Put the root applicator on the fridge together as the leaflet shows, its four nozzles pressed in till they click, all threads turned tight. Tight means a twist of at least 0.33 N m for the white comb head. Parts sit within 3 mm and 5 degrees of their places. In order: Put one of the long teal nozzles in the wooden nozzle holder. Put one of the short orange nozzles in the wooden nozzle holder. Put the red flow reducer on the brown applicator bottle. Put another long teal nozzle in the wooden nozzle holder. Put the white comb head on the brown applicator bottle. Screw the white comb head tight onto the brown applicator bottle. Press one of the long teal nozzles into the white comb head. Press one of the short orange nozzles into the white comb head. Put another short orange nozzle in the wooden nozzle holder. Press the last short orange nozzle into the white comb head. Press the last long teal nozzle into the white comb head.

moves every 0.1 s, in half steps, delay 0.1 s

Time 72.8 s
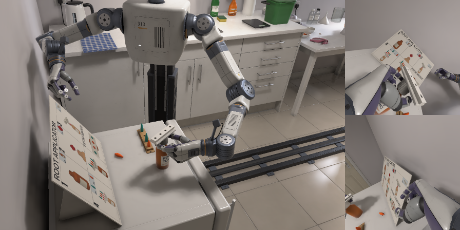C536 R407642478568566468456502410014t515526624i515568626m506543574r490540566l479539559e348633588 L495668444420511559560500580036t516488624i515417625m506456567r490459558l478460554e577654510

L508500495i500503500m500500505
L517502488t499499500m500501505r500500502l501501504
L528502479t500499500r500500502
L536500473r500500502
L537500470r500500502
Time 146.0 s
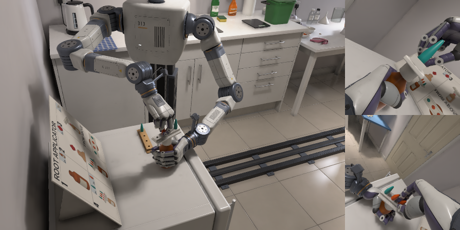C536 R495656444500600496572497431003t515537624i523552625m506557625r490543556l478542550e405612503 L487682444401506491491505600000t516465621i520446622m505455620r488452619l472438608e575674542

R500500498
R500498498t499515494i499496498m499489494
Rt499512495i500497498m499490495
R500500498t499512496i500497499
Rt499513495i499497499m500489495
Rt499512496i499498499m500490495
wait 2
Rt499506498i500499500m500495498
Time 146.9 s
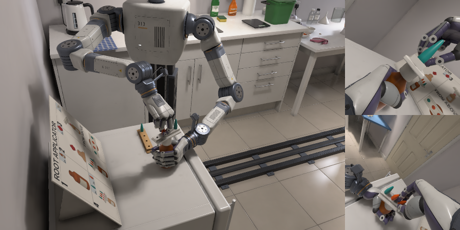C536 R495656444500600496572497431006t515535624i524553625m505558625r490543556l478542550e405612503 L487682444401506491491505599000t516465621i520446622m505455620r488452619l472439608e575673542

R500502498t500500499i500500501m500499500
Rt500498500i500502500m500502500
Rt500496500i500504500m500504500
Rt500491501i502515501m500510500r500499502l500499501
Ri501515500m501510500r500498506l501498505
Rt500495500i499509500m501505500r500498506l500498504
R500500500r500499503l500500504
R500486500m500499500r500500504l500499504
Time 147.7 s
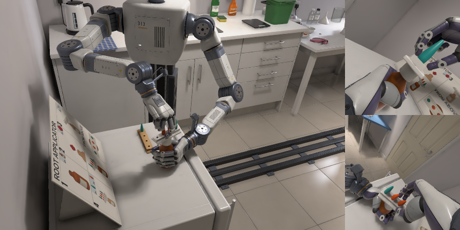C536 R495656444500600496572497431027t515526624i524568625m506569625r490540561l478540555e405612503 L487682444401506491491505599000t516465621i520446622m505455620r488452619l472439608e575673542

R500470498i500499500m500499500r500500504l501499504
R502456498
R502454498r500500502
R502468498l500500501
R500486498
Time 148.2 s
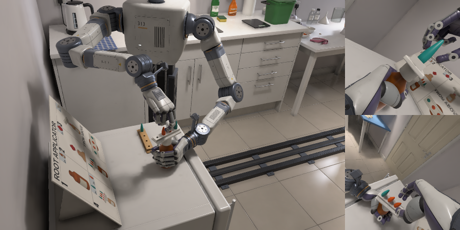C536 R495647444500600496572497431026t515526624i524567625m506567625r490540566l479539559e406608502 L487682444401506491491505599000t516465621i520446622m505455620r488452619l472439608e575674542

hold
hold
Lt500475491r500501500l502503499
R500502500t500499500i500501500m500501500
R495496511500502500500
R486490525500504500500e478486504 Lr500500499l501501500
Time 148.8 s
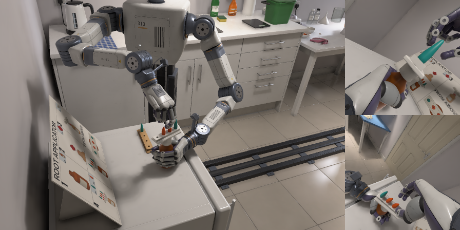C536 R495646445500600496572497431027t515526624i524568625m506568625r490540566l479539560e405608502 L487682444401506491491505599000t516465621i520446622m505455620r487451620l473439608e575674542

R474482547500508500500
R464484568502512500500
R459500580502516500500 Lr501502499
R456522586504518500500
R456544588504518502500
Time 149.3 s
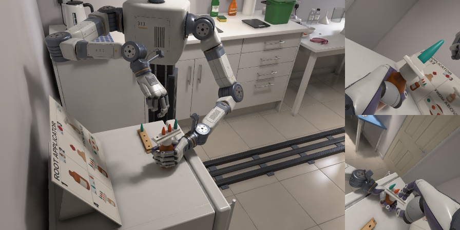C536 R487645461500600496564497423028t515525624i524568625m506568625r490540566l479539560e392606507 L487682444401506491491504599000t516465621i520446622m505455620r488452619l473438608e575674542

R456558586504518502500e444526529
R457568582504516500500e453534530
R461574578504518500500e459542530
R466584569504518500500e469550529
R470592563502516502500
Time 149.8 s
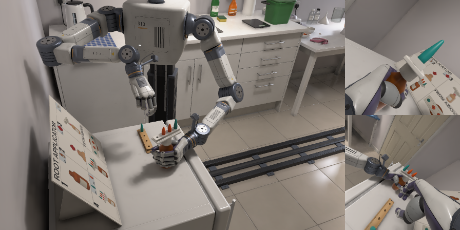C536 R477662482500600499551499414028t515525624i524568625m506568625r490540566l479539560e381616514 L487682444401506491491504599000t516465621i520446622m505455620r488452619l473438608e575674541

R473596553502516502500
R476594546502516500500
R481584534502512500500
R486572523502508500500
R493558511e499528514
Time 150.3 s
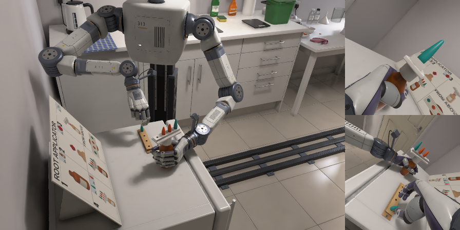C536 R471683493500600500541500409028t515525624i524568625m506568625r490540566l479539560e377630522 L487682444401506491491504599000t516465621i520446622m505455620r488452619l473438608e575673542

R498550504
R502538500
R502528500
R500516498
Lr500500501
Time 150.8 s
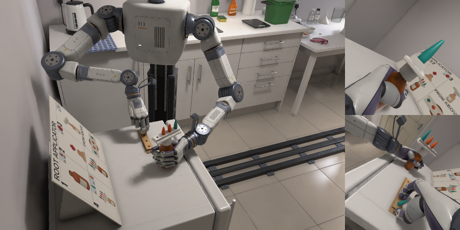C536 R471692493500600500541500409028t515525624i524568625m506568625r490540566l479539560e377635524 L487682444401506491491504599000t516465621i520446622m505455620r488452619l473438608e575674541

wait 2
Lr500503499
hold
Lr500502499l500502500
Lr500499500
hold
Rt500504500i500495500m500495500 Lr500501500
hold
Ri500495500m500495500
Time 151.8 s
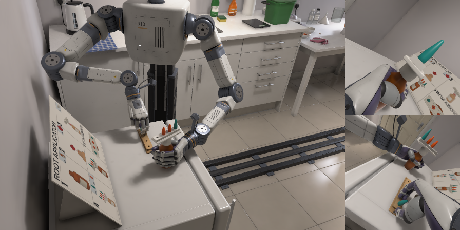C536 R471692493500600500541500409021t515528624i524564625m506565625r490540566l479539560e377635524 L487682444401506491491505599000t516465621i520446622m505455620r488451620l472438608e575674541

Rt500503500i500495500m500495500
Rt500503500i500495500m500495500 Lr500500499
Ri500495500m500495500
Rt500503501i500495500m500495500
Rt500503501i500495500m500495500
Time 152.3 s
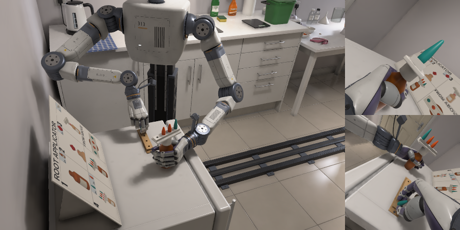C536 R471692493500600500541500409010t515532624i524557626m506558626r490540566l479539560e377635524 L487682444401506491491505599000t516465621i520446622m505455620r488451619l472438608e575674542

Rt500504500i500494500m500499500
Rt500503499i500498500m500498499
Rt501510497i499496498m500494497r500500499l500500499
Rt501516495i498494497m499491496r500500497l501500497
R500498500t501516495i498494497
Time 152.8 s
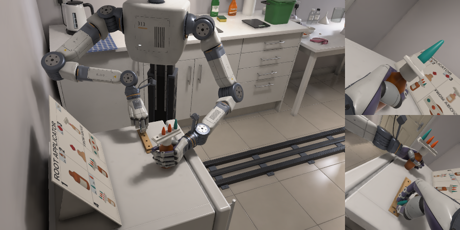C536 R471692493500600500541500409005t516534624i524553625m507556626r490540565l479539558e377635524 L487682444401506491491505599000t516465621i520446622m505455620r488451619l472438608e575674541

R500494500t501516495i498494498m499491496r500500497l501501497
R502486496r500500497l501500497
R503476492i499493497l500500498
R506460481r500500497l500500498
R511442467
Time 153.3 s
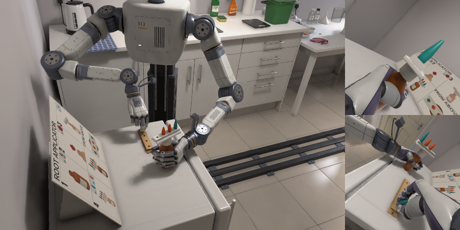C536 R471687492500600500541500409004t516535624i524553625m506556626r491540560l479539554e378632522 L487682444401506491491505599000t516465621i520446622m505455620r488451619l472438608e575674541

R518428450t500515495i498494498r499500497l500501498e519450464
R522420436
R527416423
R529420417m500490496r500501499l500501499
R530424413
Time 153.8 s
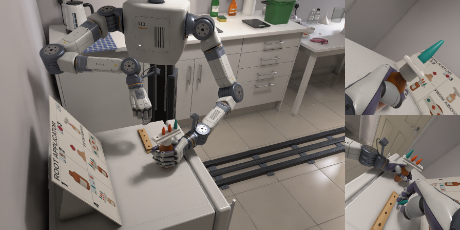C536 R477668476500600500541500409004t515535624i523553625m506556626r490540558l478541552e384620513 L487682444401506491491505599000t516465621i520446622m505455620r488451619l472438608e575674541

R532428407
R533432405m499490495r500501499l500501499e553452465
R533438405e557452467
R533446403r500501499
R533460403t501517494m499489494r500502499
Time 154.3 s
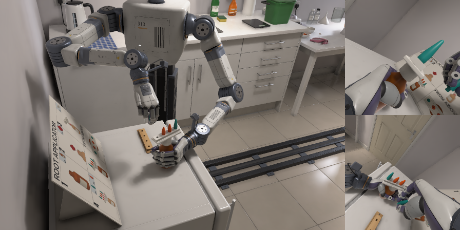C536 R485652453500600501541501409004t515535624i523553625m506556626r490542556l478542551e397609505 L487682444401506491491505599000t516465621i520446622m505455620r488451619l472438608e575674541

R530478413t501519493i498493497m499488494
R522500434t501521492i498492497
R514516459i498491496m500488494
R506522481
R501520494t500517494i499493497m501489495
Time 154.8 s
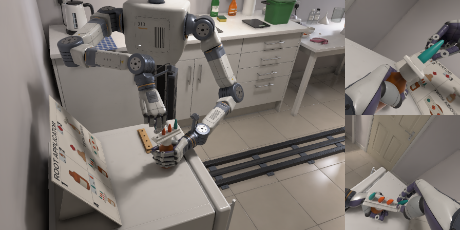C536 R490651439500600501541501409003t515536624i523553625m505556626r490543556l478542551e407609502 L487682444401506491491505599000t516465621i520446622m505455620r488451619l472438608e576674541

Rt500514495i499495498m501490495
Rm500490495
hold
hold
hold
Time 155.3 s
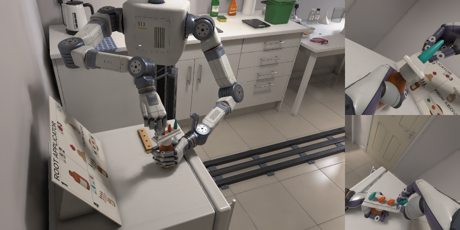C536 R490652439500600500541500409004t515535624i524553625m506556626r490543556l478542551e407610502 L487682444401506491491505599000t516465621i520446622m505455620r488451619l472438608e576674541

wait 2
R500504500498500500500
R500506500496500498500
R500508498
R500510498
R500512498
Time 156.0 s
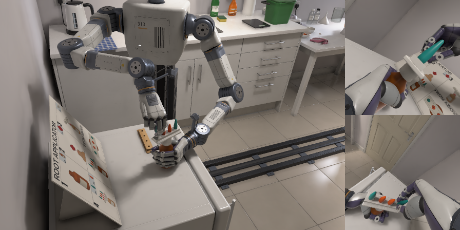C536 R490653439501600498541498409004t515535624i524553625m506556626r490543556l478542551e406611502 L487682444401506491491505599000t516465621i520446622m505455620r488451619l472438608e576674541

R502512498
R500512498t500516494
R500516500t500518494i498494498m499488494
R500520500t500520492i498493497m499487493
R500522500t500521492
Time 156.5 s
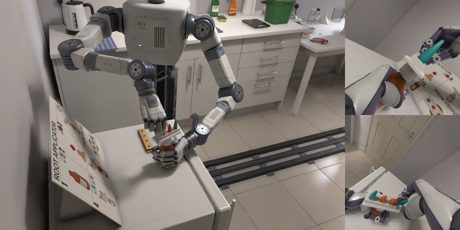C536 R490655439501600498541497409004t515535624i523552625m506556626r490543556l478542551e406612502 L487682444401506491491505599000t516465621i520446622m505455620r488451619l472438608e575674541

hold
hold
R500512498
R500502498 Lt500474490r500500501l502503499
R500496498
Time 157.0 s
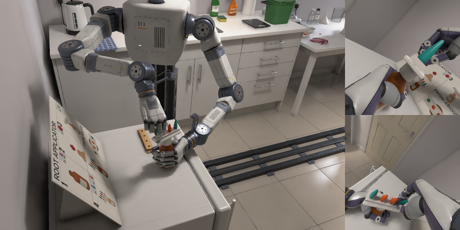C536 R490656439501600498541498409004t515535624i523552625m507556625r490543556l478542551e407612502 L487682444401506491491505599000t516465621i520446622m505455620r487451619l473438608e575674541

R500496498
R500496498t500514495i499496499m499489495 Lt500475490r500501500l501501500
Rt500515495
Rt500517494i499494498m499487494
Rt501520493i498493497m499486493
Rt501521492
hold
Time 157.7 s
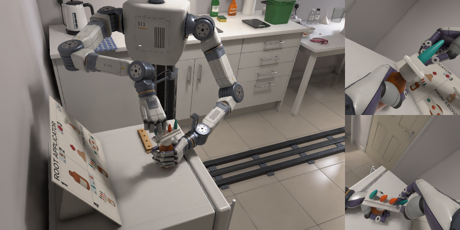C536 R490656439501600498541498409004t516535624i524553625m508556626r490543556l478542551e406612502 L487682444401506491491504599000t516465621i520446622m505455620r487450620l473438608e576674541

hold
R500500500t500511497i499496499m498493497
R500502500t500499500i500499500m500499500
Rt500498500i500502500m500502500
R500504498t500496500i500504500m501504500
Rt500491500i501512500m500511499r500499502l500499501
Rt500491500i501516500m500512499r500496504l501498505
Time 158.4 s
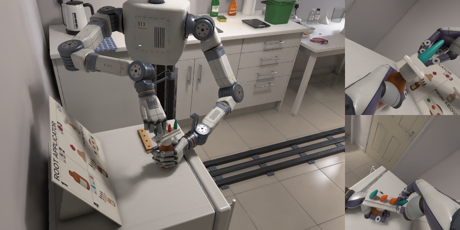C536 R490656439501600498541498409015t515530625i524558625m508562626r490543556l478542551e406612502 L487682444401506491491504599000t516465621i520446622m505455620r487450620l473438608e576674541

Rt500496500i500511500m499507499r500499505l500499503
R500500498i499504500m499501500r500499503l501499505
R500492498i499499500m499498500r500501504l501499504
R500480498e500484498
R500466500r500500503l500499502e502474496
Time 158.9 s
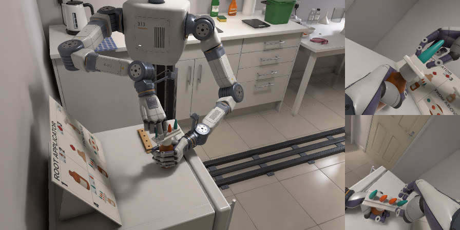C536 R490654439501600499541498409027t515526625i524568625m506568625r490541563l479539558e406611502 L487682444401506491491504599000t516465621i520446622m505455620r487450620l473438608e576674541

R500458498l500500502
R500456498r500500502l500500501
R500460498r500500502 Li500512496l500501500
R502474498r500499501
hold
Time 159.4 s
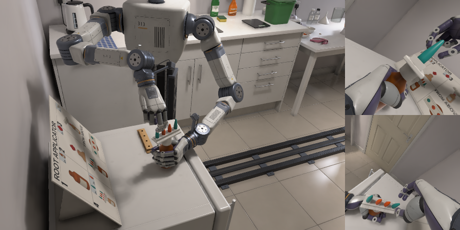C536 R490645439501600498541498409026t515526625i524567625m506568625r490541566l479539559e407606502 L487682444401506491491504600000t516465621i521445623m505455620r487450620l472438608e575674541

R500500498 Li499511497
hold
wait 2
R492494501 L500504500t500481494i499510497
R480486502 L500502500t500494498i500503499r500501500l500501500
R460470506 L500500500t500501500i500499500m500499500r500499500l500499500
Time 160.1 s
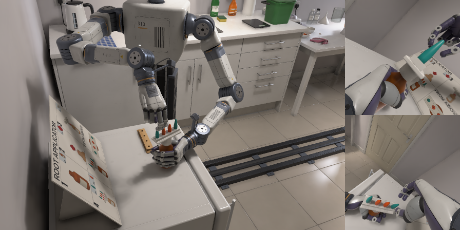C536 R489644439501600498541498409026t515526625i524567625m506568625r490540566l479539559e405605502 L487682444401506491491504600001t516466621i522443624m505455620r487450620l472438608e576673541

R445460509 Lt500502500i500497500m500496500r500496500l500497500
R437452514 Lt500503500i500496500m500494501r500495500l500496500
R435450514e444474519 Lt499517502i500482501m500473504r498478502l500483501
R443456511500500500500e450474521 Lt499534502i500466500m500467505r500468502l498469499
R453464508 Lt500534502i499463499m500465504r500464500l500473498
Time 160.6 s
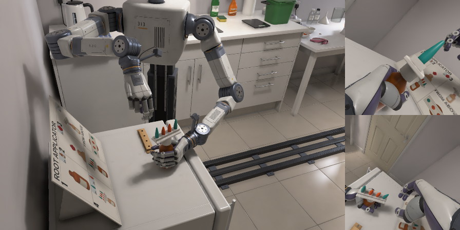C536 R475633442501600498541498409026t515526625i524567625m506568625r490540566l479539559e392600506 L487682444401506491491504600030t516479623i522429625m505438623r486435622l472425609e575673542

R472480505 Lt500518500i499481499r501478499l501486497
Lt500503500i499496501m499485500r501488499l502497499
Li500503501m499492499
hold
Lt500499500
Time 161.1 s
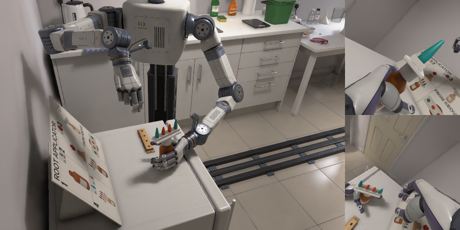C536 R470630443501600498541498409026t515526625i524567625m506568625r490540566l479539559e390599508 L487682444401506491491504600082t515503624i521404625m504406626r487405622l472404607e575673542

hold
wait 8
L508500501
L516500503
L532500503
L547500504
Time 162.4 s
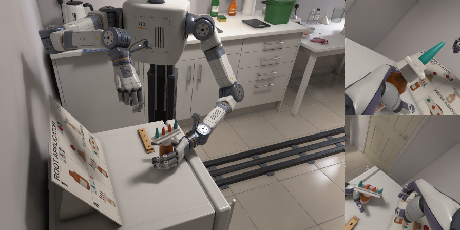C536 R470630443501600498541498409026t515526625i524567625m506568625r490540566l479539559e390599508 L489682444401506491491504600082t515502624i521405625m504405625r488405622l473404607e577673543

L561500504
L567498506
L575492507e538482525
L581484509e544476524
L587476508e546472524
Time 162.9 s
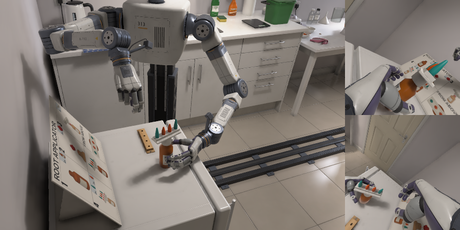C536 R470630443501600498541498409026t515526625i524567625m506568625r490540566l479539559e390599508 L505681446401506491491504600082t515502624i521405625m504405625r488405622l473404607e585669549

L589472508e541474528
L577472507e528482526
L561478506e520486520
L535486505
hold
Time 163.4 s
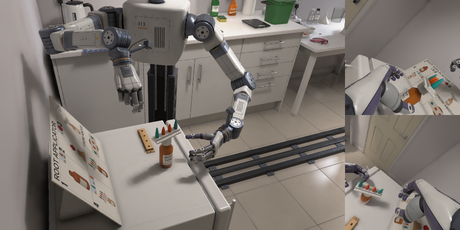C536 R470630443501600498541498409026t515526625i524567625m506568625r490540566l479539559e390599508 L523675448401506491491504600082t515502624i521405625m504405625r488405622l473404607e593664554

hold
hold
hold
hold
hold
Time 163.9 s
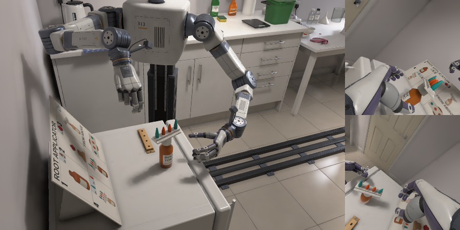C536 R470630443501600498541498409026t515526625i524567625m506568625r490540566l479539559e390599508 L524674448401506491491504600082t515502624i521405625m504405625r488405622l473404607e593664554

hold
hold
hold
hold
hold
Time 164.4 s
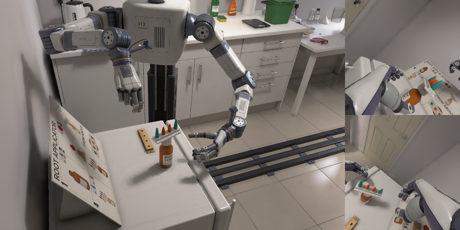C536 R470630443501600498541498409026t515526625i524567625m506568625r490540566l479539559e390599508 L524674448401506491491504600082t515502624i521405625m504405625r488405622l473404607e593664554

done
